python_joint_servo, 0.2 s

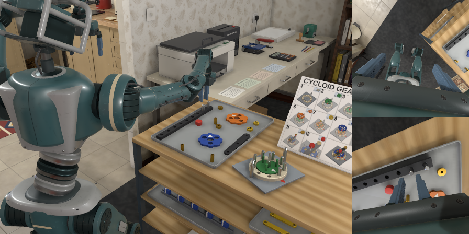R joints 76 33 -51 38 -123 100 -56, 607 -414 88, -2 0 -100, 81 -59 -1, 26. L joints 137 19 -96 93 -45 97 -106, 351 28 372, 0 0 -100, 0 -100 0, 110. Torso joints 358. Base. Camera -868 -571 780, 86 17 -47, 19 -98 -1
right.servo_j([1.327, 0.577, -0.883, 0.656, -2.141, 1.743, -0.976])
right.gripper.move(0.026)
left.servo_j([2.386, 0.324, -1.684, 1.618, -0.794, 1.691, -1.844])
left.gripper.move(0.110)
torso.move(0.358)
base.move(0.000, 0.000, 0.000)

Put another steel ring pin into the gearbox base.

right.servo_j([1.330, 0.563, -0.891, 0.627, -2.146, 1.718, -0.990])
